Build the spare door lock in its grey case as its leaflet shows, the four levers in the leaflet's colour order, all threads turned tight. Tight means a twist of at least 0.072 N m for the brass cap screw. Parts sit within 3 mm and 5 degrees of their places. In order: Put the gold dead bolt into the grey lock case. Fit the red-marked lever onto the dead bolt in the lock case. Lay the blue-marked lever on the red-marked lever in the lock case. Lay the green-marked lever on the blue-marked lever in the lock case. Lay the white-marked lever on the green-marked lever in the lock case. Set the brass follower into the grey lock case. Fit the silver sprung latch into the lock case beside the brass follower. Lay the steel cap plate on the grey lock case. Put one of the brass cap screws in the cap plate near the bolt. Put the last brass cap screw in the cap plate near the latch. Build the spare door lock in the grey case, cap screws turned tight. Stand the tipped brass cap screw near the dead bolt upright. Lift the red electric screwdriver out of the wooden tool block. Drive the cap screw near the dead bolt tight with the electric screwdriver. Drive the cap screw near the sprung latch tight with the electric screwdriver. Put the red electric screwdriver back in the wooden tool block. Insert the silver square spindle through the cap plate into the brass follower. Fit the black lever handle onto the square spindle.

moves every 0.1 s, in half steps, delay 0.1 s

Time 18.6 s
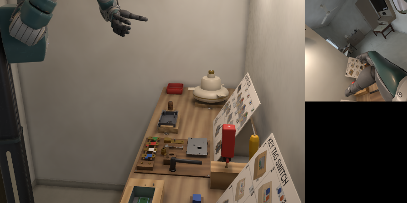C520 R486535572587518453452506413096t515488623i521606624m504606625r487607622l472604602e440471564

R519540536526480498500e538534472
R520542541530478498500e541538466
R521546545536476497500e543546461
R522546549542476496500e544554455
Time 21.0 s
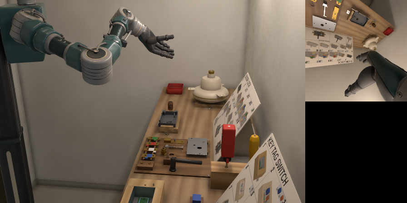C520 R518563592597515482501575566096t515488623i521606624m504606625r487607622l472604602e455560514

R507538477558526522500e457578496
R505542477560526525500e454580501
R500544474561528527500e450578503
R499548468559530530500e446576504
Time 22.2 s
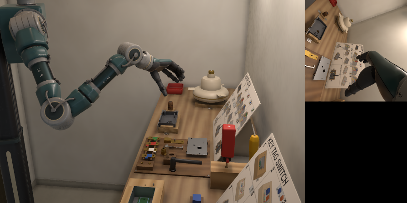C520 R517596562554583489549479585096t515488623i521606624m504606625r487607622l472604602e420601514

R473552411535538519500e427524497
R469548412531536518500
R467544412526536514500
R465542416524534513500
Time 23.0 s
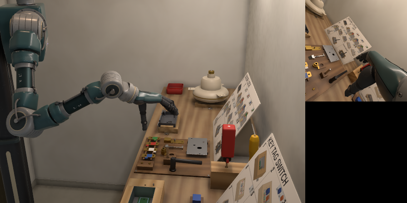C520 R503614528534594504586467540096t515488623i521606624m504606625r487607622l472604602e393608514

R470518448509520505500e463498497
R473514457507516505500e471498498
R477510467507514505500e477498497
R482508476505510503500
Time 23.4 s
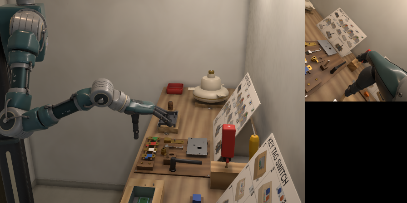C520 R498618517531595507591468526096t515488623i521606624m504606625r487607622l472604602e385608513

R490504487502506502500
R495500495
hold
hold
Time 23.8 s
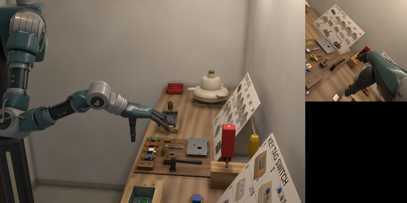C520 R496619514530595507593469521096t515488623i521606624m504606625r487607622l472604602e383608513

hold
hold
R497498505
hold
R497498505
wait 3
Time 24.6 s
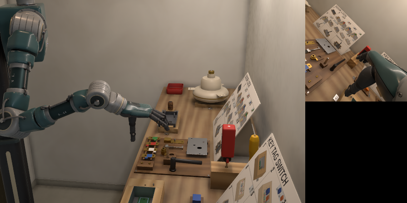C520 R496619515530595507593469522096t515488623i521606624m504606625r487607622l472604602e383608513

B501503499
B504509496
B509517492
B513525488
B517532485
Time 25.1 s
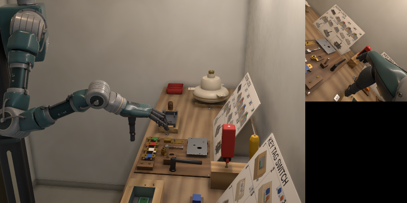C520 R495619516530595507593469520096t515488623i521606624m504606625r487607622l472604602e382608516

B520539482
B524545479
B527551477
B529555475
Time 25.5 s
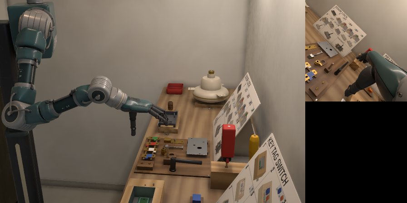C520 R496619527530595506594469516096t515488623i521606624m504606625r487607622l472604602e383608532

B531559473
B533563471
B535565469
B536567469
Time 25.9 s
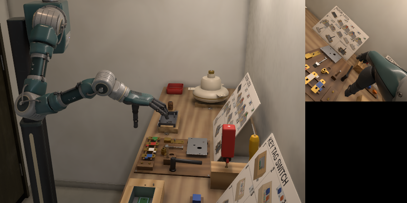C520 R497619543531595503595469509096t515488623i521606624m504606625r487607622l472604602e385608556

B536567469
B535567469
B535565469
B534563470
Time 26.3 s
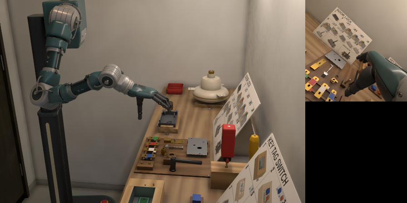C520 R501619561531595500595469501096t515488623i521606624m504606625r487607622l472604602e390608584

B532559472
B529555474
B527551476
B524546479
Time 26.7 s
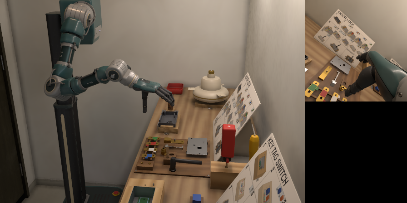C520 R505619577531595498595469493096t515488623i521606624m504606625r487607622l472604602e396608609

B520540482
B517533485
B513525488
B509518491
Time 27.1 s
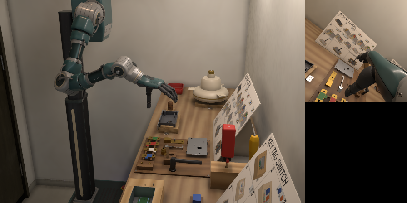C520 R509619587531595496594469488096t515488623i521606624m504606625r487607622l472604602e402608625

B505510495
hold
hold
hold
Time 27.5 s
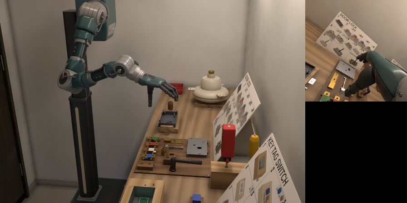C520 R510619590531595496594469486096t515488623i521606624m504606625r487607622l472604602e404608630

hold
hold
hold
hold
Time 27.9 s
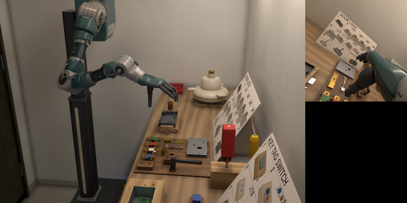C520 R509619590531595496594469486096t515488623i521606624m504606625r487607622l472604602e404608630

hold
hold
Rr500499500
Ri501500500m501500500r500482501l500495503
Ri502500500r501452490l503467506
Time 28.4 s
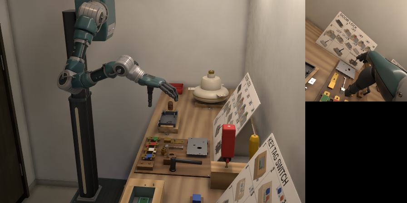C520 R509619590531595496594469486096t515488623i521606624m504606625r487606622l472604602e404608630

Rm502500500r502437461l507440489
Ri502500500r502454449l507441461
Rr502480458l502468454
Rr501497482l501493468
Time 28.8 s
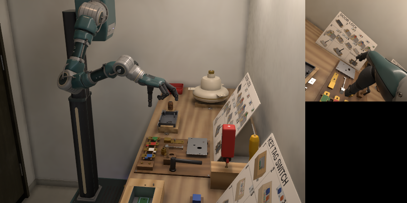C520 R509619590531595496594469486096t515488623i523605624m506606625r489541580l478539582e404608630

Rl501501491
R499498503t500502501i500495501m500498500r500500495l501500496
R502494503500500504500t500507501i500489501m500492500
R507494505502500511500t500511501i500486501m500488500
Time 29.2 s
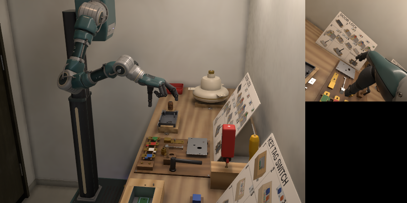C520 R509619590530595496594469486096t515489623i524602625m506605625r490540568l479539562e404608630

R512524505502500515500t500512501i500488500m500488500
R514568504502500520500t500513500i500489500m500488500
R515598505502500520500t500512500i500489500m500488500
R515606505502500520500t500512500i500489500m500488500
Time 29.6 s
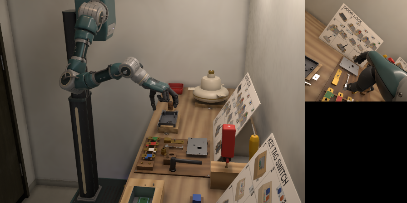C520 R512627591519598497597481486070t515504624i524586626m506590625r490540566l479539560e407608627

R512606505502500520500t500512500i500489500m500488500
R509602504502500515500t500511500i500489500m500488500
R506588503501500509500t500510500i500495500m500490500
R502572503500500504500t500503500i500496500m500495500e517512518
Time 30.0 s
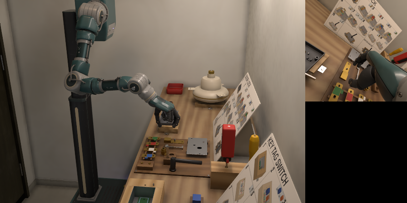C520 R514649591507600499599493486041t515518624i524573626m506575625r490540566l479539560e412609628

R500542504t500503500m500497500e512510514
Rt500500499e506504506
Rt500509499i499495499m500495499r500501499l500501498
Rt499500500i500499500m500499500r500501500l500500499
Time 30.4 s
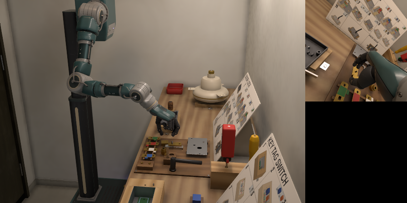C520 R514657591506600500599494486034t515521624i524570626m506571625r490540566l479539560e414611631

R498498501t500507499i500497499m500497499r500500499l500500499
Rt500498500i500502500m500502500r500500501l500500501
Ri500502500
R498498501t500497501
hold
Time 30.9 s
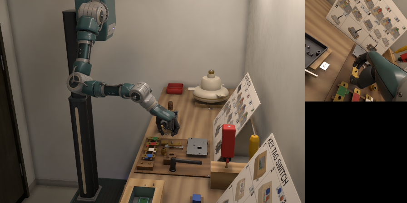C520 R514656591506600499599494486030t515525624i523569625m506570625r490540566l478539560e414611631

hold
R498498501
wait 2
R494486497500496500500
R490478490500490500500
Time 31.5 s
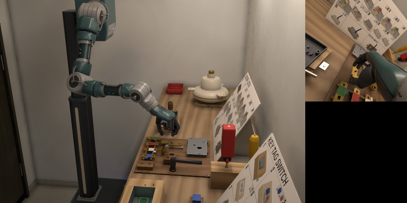C520 R514656591506600499599494486032t515523624i523570625m506570625r490540566l478539560e414611631

R483486478500480500500
R480504473500476500500
R484508479500484500500
hold
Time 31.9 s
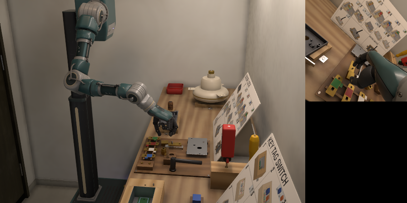C520 R511655586506600500600494499032t515523624i523570625m506570625r490540566l478539560e413607625

R497498502500498500500
hold
hold
hold
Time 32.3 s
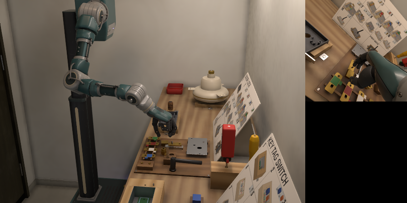C520 R511655586506600500600494500032t515523624i523570625m506570625r490540566l478539560e412606624

R502518503499502503500
R503536505
R501544506
R499534503
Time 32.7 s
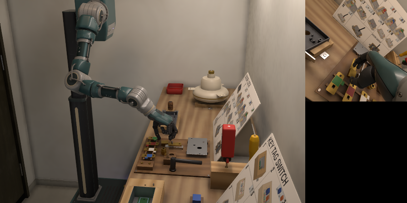C520 R511660586505600500600495499032t515523624i523570625m506570625r490540566l478539560e414607625

R497520502
hold
Rm501501501
hold
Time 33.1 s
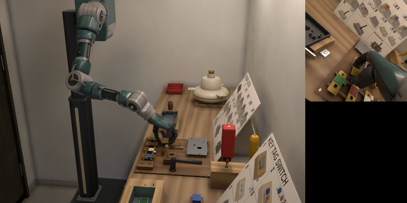C520 R511663586505600500600495499032t515523624i523570625m506570625r490540566l478539560e415608626

hold
Rt500506500i500496500m500501500
hold
Ri500495500
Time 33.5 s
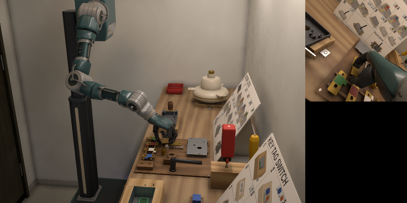C520 R511663586505600500600495499030t515525625i524569625m506571625r490540566l478539560e414608626

Rt500501500i500499500m500500501
Rt501511497i499495499m500494499r500500498l501500499
Rt502521493i499490497m500489497r500500497l501500497
Rt503528489i498485495m499486494
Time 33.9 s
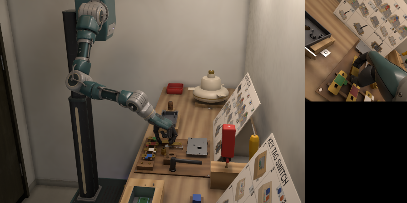C520 R511664586505600500600495499026t515528624i524568626m506570625r490540565l479539559e415608626

Rt503527490m499487495r500500497
Rt503524492i498487497r500500497l501500497
Rt502519494i499489497m500491497
Rr500500497
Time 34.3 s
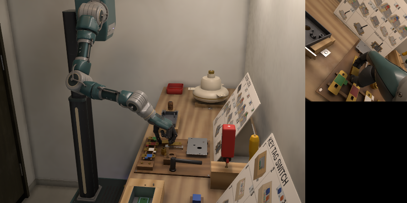C520 R511664586505600500600495499025t515529624i523568625m506569625r490540562l479539556e415608626

Rr500500497l500500498
Rl500500498
R499494503r500501497l500500498
R497476511
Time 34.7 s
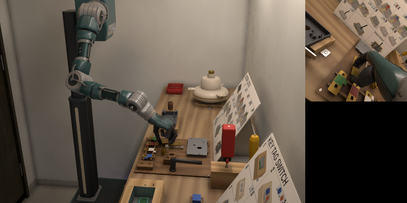C520 R511664586505600500600495499025t515529624i524567625m506569625r490540559l479539553e415608626

R497454523499502498500
R496440549497504499500t503520494r499501499l500501499
R496440574497504499500t503521493m500490496
R494454594496504500500t503524492i498487497m500489496r499501499e474518538
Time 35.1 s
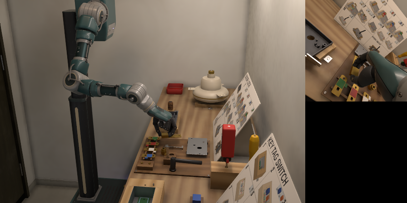C520 R511655592505600499600495498025t515528624i524567625m506569625r490541557l479540552e411608626

R494468602t503526490i498486496m499487495r500501499l500501499
R493478608497504499500t503528490i498485496r500502499
R495480607497504499500
R493484608496504500500l500501500
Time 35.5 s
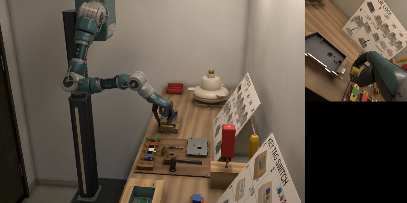C520 R510649612505600496600495495024t515529624i524567626m506569625r490543556l478541551e406612636

R493486608496504500500
R493488608496504500500e490522575
R493492608496504500500e492518574
R495500600497504499500e488508546
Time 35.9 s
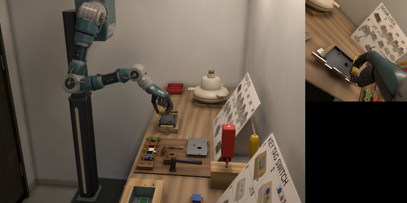C520 R509647634505600493600495492024t515529624i524568626m506569625r490543556l478542551e403616649

R493512585e484500525
R495522559e485496506
R497524539500500500500e489496493
R499516519e494496485
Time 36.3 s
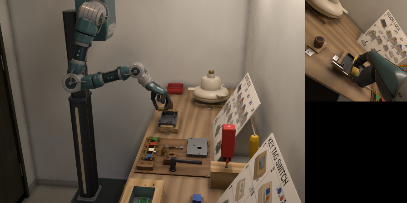C520 R508649649504600492599495491024t515529624i524568626m506569625r490543556l478542551e400617657

Re497498490
hold
hold
R501502506502506499500e501500502
R502508508504512500500e502502508
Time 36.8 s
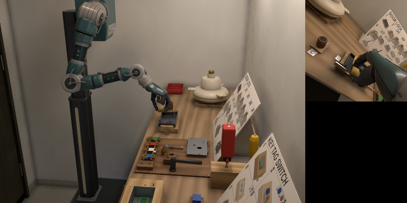C520 R508651650504600491599495491024t515529624i524568626m506569625r490543556l478542551e400617655

R504510507504510500500e501502506
R502506503
R500504500
R498504501
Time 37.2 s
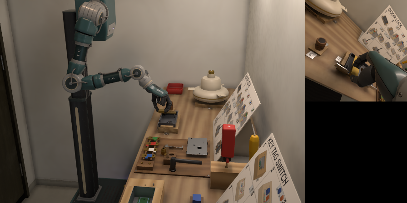C520 R508653651504600494599495485024t515529624i524568626m506569625r490543556l478542551e400617657

R498504501
hold
hold
R498498501
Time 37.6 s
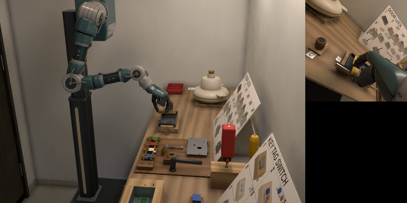C520 R508653651505600494599495485024t515529624i524567626m506569625r490543556l478542551e400617657

R498496501
R498492501500504504500
R498490501501510506500
hold
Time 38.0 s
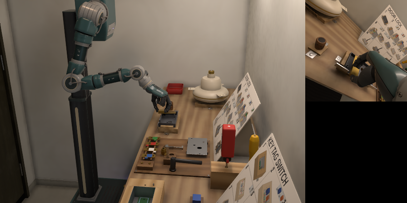C520 R508653651503600494599496484024t515529624i524567626m506569625r490543556l478542551e400617657

hold
hold
R501498502499500498500e497498488
R502498503500500496500e493496481
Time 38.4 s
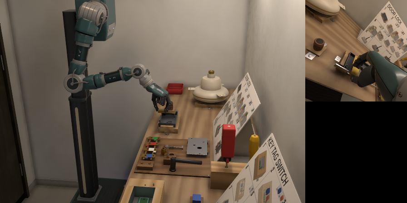C520 R508652651501600494598498481024t515529624i524567626m506569625r490543556l478542551e402618658

R501500502e494496482
R501502502501498497500
hold
hold
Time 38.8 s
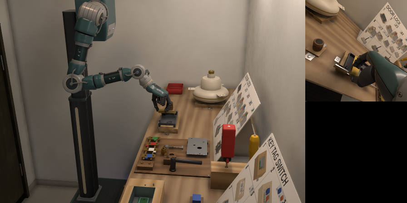C520 R509652651503600494598496481024t515529624i524567626m506569625r490543556l478542551e401617655

R499500505
hold
R496500505
R496500500
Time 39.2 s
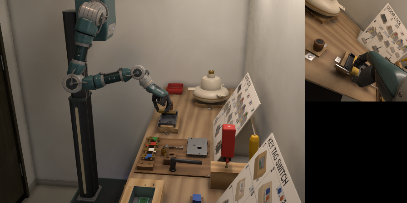C520 R509653651503600494598496482024t515529624i524567626m506569625r490543556l478542551e401617655

hold
R499500498
hold
R500500500
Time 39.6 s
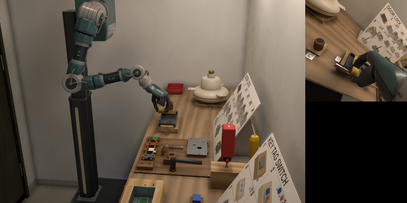C520 R508653651504600494598496481024t515529624i524567626m506569625r490543556l478542551e400617655

R501500502
R502500503
hold
R499500503
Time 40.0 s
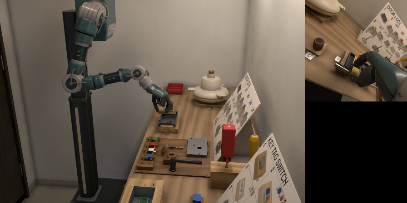C520 R508653651503600494598496482024t515529624i524567626m506569625r490543556l478542551e401617655

R499500503
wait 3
R498500504498498501500
R497502502
R497504502498498501500
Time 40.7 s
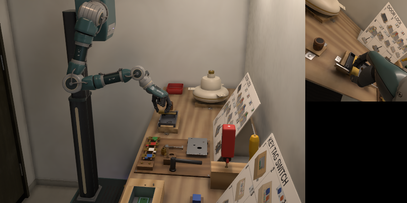C520 R508654651503600494598496482024t515529624i524567626m506569625r490543556l478542551e401617655

R498506501
R499504503500502500500
R499502505500504500500t502527490i498484495m500488496
R500502507499506498500
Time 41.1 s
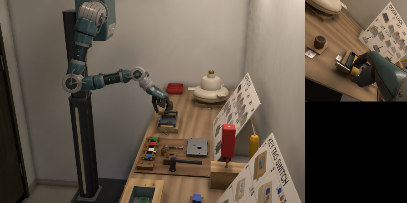C520 R508655651503600494598496482024t515529624i524567626m506569625r490543556l478542551e400617655

R500504507500506500500
R499506503506502499500
R499508498511498498500
R496510498512496497500
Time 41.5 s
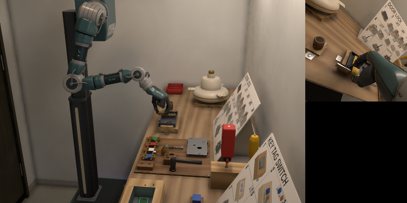C520 R508656651503600495598496479024t514529624i523567626m506569625r490543556l478542551e400617657

R497510499511496498500
R498508501
R499508503
R499504503
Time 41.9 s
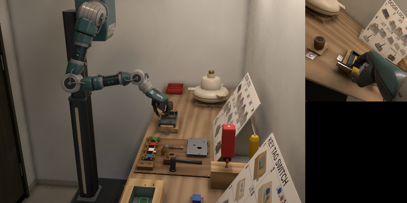C520 R508658650504600502598496481024t514529624i523567626m506569625r490543556l478542551e399616654

hold
hold
R499500503t501514496i499492498m500494498
Rt501500500i500500501m500499500
Rt500499500i500501500m500501500
